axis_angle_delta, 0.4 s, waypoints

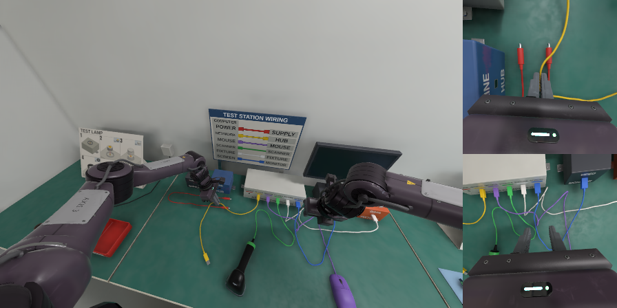R 494 -206 180, 35 0 -94, 0 -100 0, 36. L 569 190 18, -2 -34 -94, -100 3 1, 3. Base. Camera 140 19 709, 76 17 -63, 22 -98 0

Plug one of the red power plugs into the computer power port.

right position: 0.0 0.0 0.0
left position: -3.5 -0.6 1.4; rotation: -0.11 -0.19 0.98 2.8; gripper: 0.0
base: 0.0 0.0 0.0
